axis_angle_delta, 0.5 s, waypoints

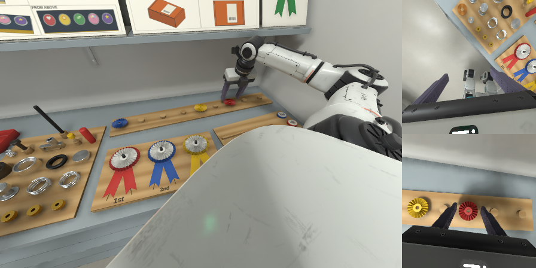R 387 -645 50, 30 -23 -93, -61 -79 0, 73. L 382 198 248, 0 0 -100, 30 -95 0, 128. Base. Head -52 46. Camera 120 -63 415, 43 -55 -72, -78 -62 0

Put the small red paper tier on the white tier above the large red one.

right position: 0.0 0.1 -1.5
left position: 0.0 0.0 0.0
base: 0.0 0.0 0.0
head: 0.1 -0.1
